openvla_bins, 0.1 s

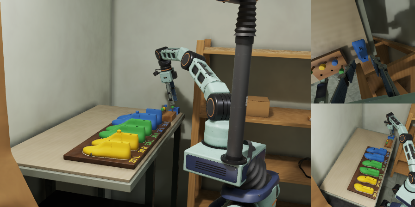R 104 -24 1991, 23 92 33, 32 -39 86, 51. Base. Camera 507, 3 -98 -22

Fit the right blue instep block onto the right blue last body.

128 128 128 128 128 128 94 128 128 128
